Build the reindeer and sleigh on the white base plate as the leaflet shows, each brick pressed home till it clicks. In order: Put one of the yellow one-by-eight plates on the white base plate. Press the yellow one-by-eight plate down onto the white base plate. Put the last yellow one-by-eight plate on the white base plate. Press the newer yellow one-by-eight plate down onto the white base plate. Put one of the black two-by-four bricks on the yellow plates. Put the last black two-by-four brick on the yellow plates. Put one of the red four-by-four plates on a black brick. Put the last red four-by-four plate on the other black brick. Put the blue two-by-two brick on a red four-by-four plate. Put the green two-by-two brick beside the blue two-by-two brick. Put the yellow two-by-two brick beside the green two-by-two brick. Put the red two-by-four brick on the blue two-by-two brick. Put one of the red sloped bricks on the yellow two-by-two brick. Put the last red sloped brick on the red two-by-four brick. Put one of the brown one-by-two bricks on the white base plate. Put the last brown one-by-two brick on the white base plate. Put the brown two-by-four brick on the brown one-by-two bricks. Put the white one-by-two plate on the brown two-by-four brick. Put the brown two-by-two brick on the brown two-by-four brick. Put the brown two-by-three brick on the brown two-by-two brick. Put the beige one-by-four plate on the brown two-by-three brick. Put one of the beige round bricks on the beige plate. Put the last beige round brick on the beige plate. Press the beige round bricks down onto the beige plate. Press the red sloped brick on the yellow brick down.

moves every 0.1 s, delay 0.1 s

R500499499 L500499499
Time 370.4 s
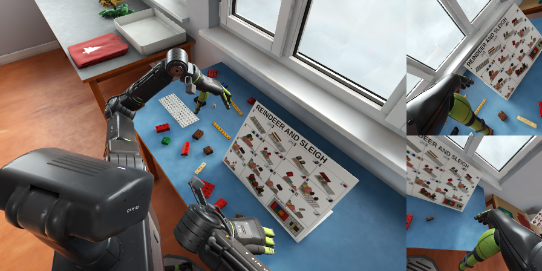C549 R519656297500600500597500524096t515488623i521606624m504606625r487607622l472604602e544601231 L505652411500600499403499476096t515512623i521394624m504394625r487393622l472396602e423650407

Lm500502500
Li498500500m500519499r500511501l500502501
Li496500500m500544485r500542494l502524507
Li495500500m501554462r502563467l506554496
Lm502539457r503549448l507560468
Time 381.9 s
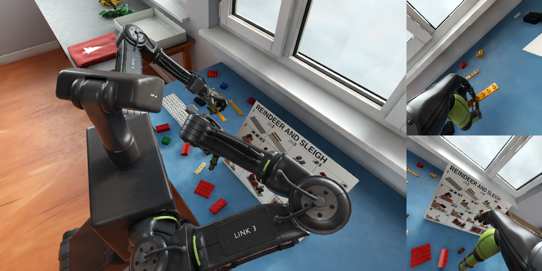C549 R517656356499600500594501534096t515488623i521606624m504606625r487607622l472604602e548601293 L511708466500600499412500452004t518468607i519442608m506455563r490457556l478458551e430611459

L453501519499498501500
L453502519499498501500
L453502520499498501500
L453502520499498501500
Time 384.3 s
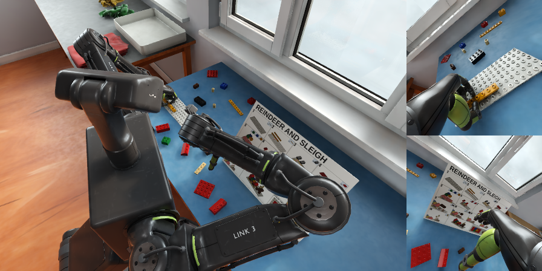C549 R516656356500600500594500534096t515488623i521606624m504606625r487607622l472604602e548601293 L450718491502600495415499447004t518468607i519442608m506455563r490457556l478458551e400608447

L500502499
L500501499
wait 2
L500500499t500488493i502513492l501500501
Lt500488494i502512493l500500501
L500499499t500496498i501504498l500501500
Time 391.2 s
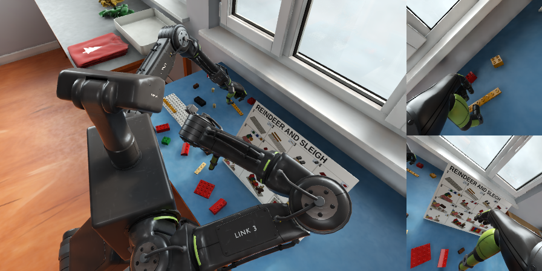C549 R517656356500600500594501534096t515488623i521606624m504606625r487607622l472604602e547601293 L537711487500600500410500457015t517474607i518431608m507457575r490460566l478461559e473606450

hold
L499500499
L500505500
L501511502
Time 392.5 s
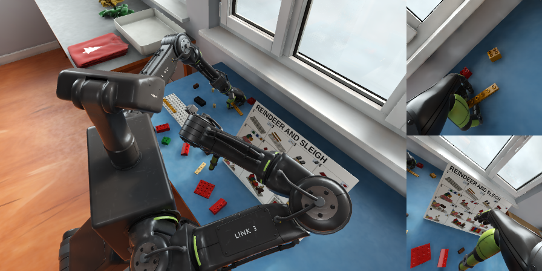C549 R517656356500600500594501534096t515488623i521606624m504606625r487607622l472604602e547601293 L538720488500600500409500458015t517474607i518432608m507457575r490460566l478461559e474615453

Li500505500
Li500505500
Lt500499500i500505500
Lt500498500i501505500
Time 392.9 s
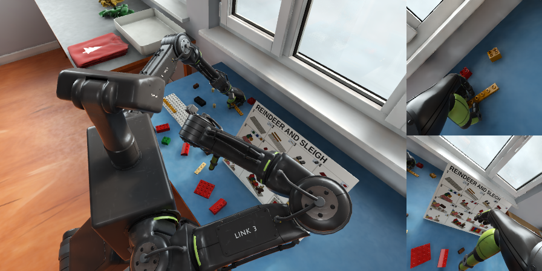C549 R517656356500600500594501534096t515488623i521606624m504606625r487607622l472604602e547601293 L538720488500600500409500458007t517469607i518438608m507457575r490460566l478461559e474615453

Lt500497500i501505500
Lt500496500i501505500
Lt500499499i500502499m500500499
Lt501496497i501505496m500500497r500500498l501500498
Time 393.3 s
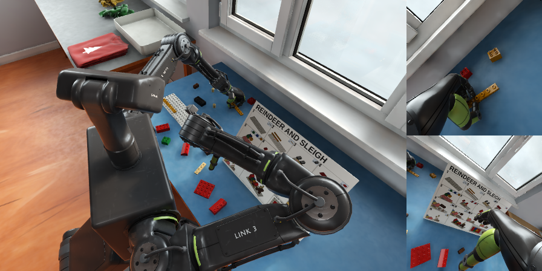C549 R517656356500600500594501534096t515488623i521606624m504606625r487607622l472604602e548601293 L538720488500600500409500458004t517468608i519442609m507457575r490460566l478461559e474615453

Lt501493496i501507495r500500497
Lt501493496m500500497l501500497
Lm500500497r500500497
L500497499i502508495m500500497r500500497l501500497
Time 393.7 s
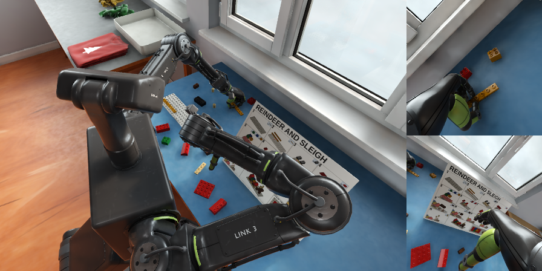C549 R517656356500600500594501534096t515488623i521606624m504606625r487607622l472604602e548601293 L538720488500600499409500458004t517468607i518441608m507456571r490460563l479461557e474615453

L500494499m500500497r500500497
L500491499
L499489499m500500497r499500497l500500498
L499488499
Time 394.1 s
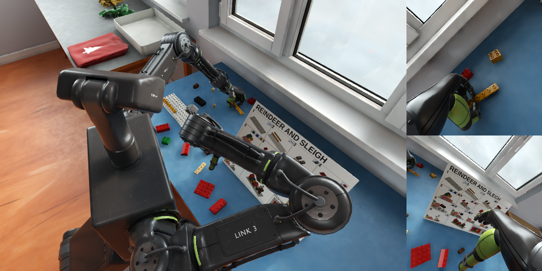C549 R517656356499600500594501534096t515488623i521606624m504606625r487607622l472604602e548601293 L538718488500600500409500458004t518468607i519442608m507456567r491460560l480461554e474613452

L499486499i501508496m500500497r500499498l500499498
L499482498
L499480499
L499486499m500499498r499499499l500499499
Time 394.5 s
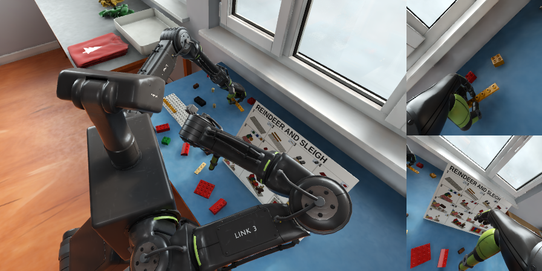C549 R517656356500600500594501534096t515488623i521606624m504606625r487607622l472604602e548601293 L538712488500600500409500458004t518468607i519442608m507456564r491460557l479460552e474608450

L500494499
L500498499
Lr500498499l500499499
L498498499
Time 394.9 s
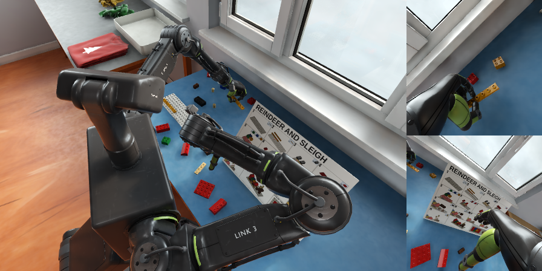C549 R517656356500600500594501534096t515488623i521606624m504606625r487607622l472604602e548601293 L538709488500600499409500458004t518468607i519442608m507455562r490459557l479459551e475605449

L493494499
L485491501
L475492503500499500500
L466496504
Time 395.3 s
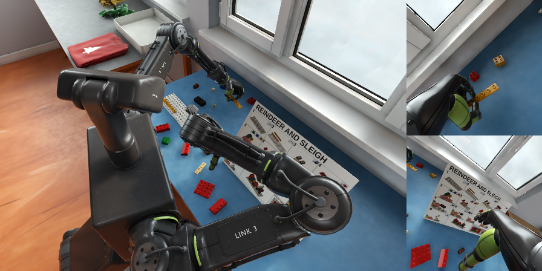C549 R517656356499600500594501534096t515488623i521606624m504606625r487607622l472604602e547601293 L534707488500600500410500457004t518468607i519442608m507455562r490457556l478458551e472603450

L457500505500498500500
L452501506499497499500
L450501506499497500500
L449501506499497500500
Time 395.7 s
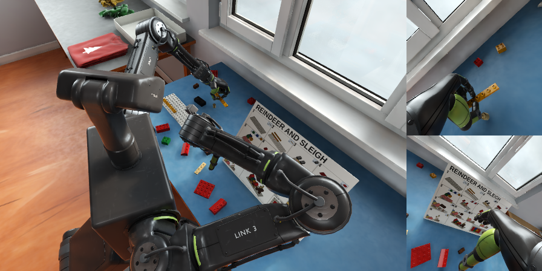C549 R517656356499600500594501534096t515488623i521606624m504606625r487607622l472604602e548601293 L515708491501600499411500454004t518468607i519442608m507455562r490457556l478458551e453602455

L449502506499497500500
L448502506498497500500
L448502507498497500500
L449502507499497500500
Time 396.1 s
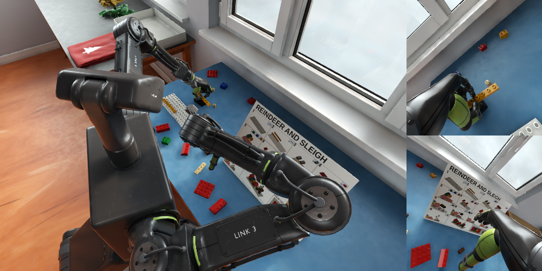C549 R517656356499600500594501534096t515488623i521606624m504606625r487607622l472604602e548601293 L492709494502600496413500450004t518467607i519442608m507455562r490457556l478458551e434603456

L452502505499497500500e467502495
L456502505499497500500e472502494
L461502505e479501494
L465503504499498501500e484501495
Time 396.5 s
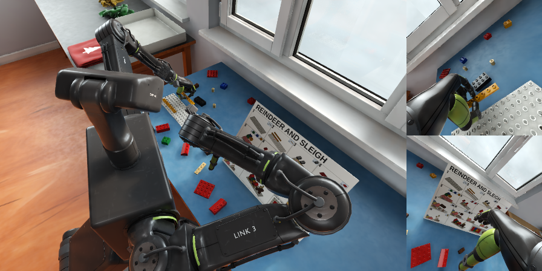C549 R516656356499600500594501534096t515488623i521606624m504606625r487607622l472604602e548601293 L472711496503600495415500447004t518467607i519442608m507455562r490457556l478458551e419603454

L472503503e488502497
L478505502e491505499
L486507501e495507501
L494508500e497508502
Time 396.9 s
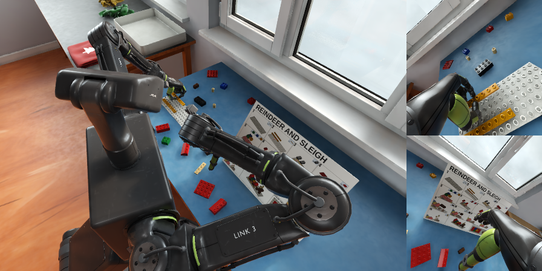C549 R516656356500600500594501534096t515488623i521606624m504606625r487607622l472604602e548601293 L461713498502600494416499446004t518467607i519442608m507455562r490457556l478458551e413604452

L498505500e499506502
Le501502501
L500499499
hold
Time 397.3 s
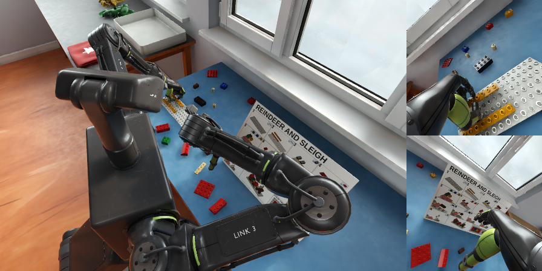C549 R516656356500600500594501534096t515488623i521606624m504606625r487607622l472604602e548601293 L460716498502600494416498446004t518467607i519442608m507455562r490457556l478458551e412607452

L500499499501499500500
L500501499502499500500
L500504499502499501500
L500504499502500501500
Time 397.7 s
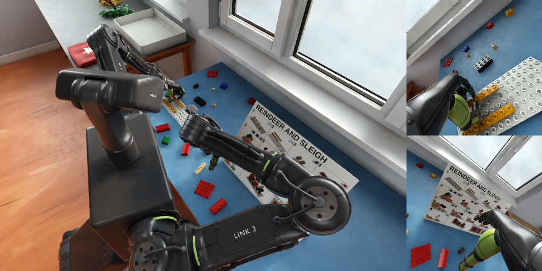C549 R516656356500600500594501534096t515488623i521606624m504606625r487607622l472604602e548601293 L460716498502600496417499445004t518467607i519442608m507455562r490457556l478458551e411607452

L500503499
L501503499
L500503500
hold
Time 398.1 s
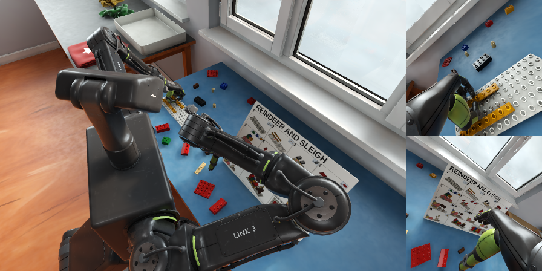C549 R516656356500600500594501534096t515488623i521606624m504606625r487607622l472604602e548601293 L460718498501600497417499445004t518467607i519442608m507455562r490457556l478458551e410609453

L500501499
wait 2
Lt501489493i502512493m500500501r500500501l500500501
L500500499t501489495
Lt500496498i500504498r499500500
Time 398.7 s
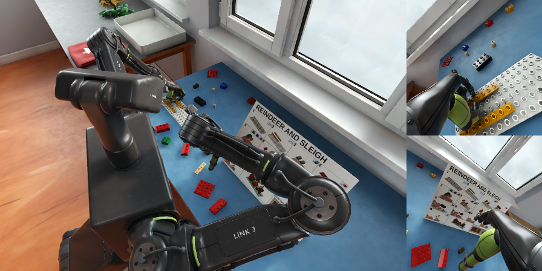C549 R516656356500600500594500534096t515488623i521606624m504606625r487607622l472604602e548601293 L460718498501600497417499445004t519467607i520442608m507455563r490457556l478458551e410610453

Lt499501500i499499500m500500499r500500499l500500499
Lt499504500i498497500m500500499
Lt500505501i499496500
L500499499t500502500
L500498499t500499500i500497500m500501504r500501502l500500502
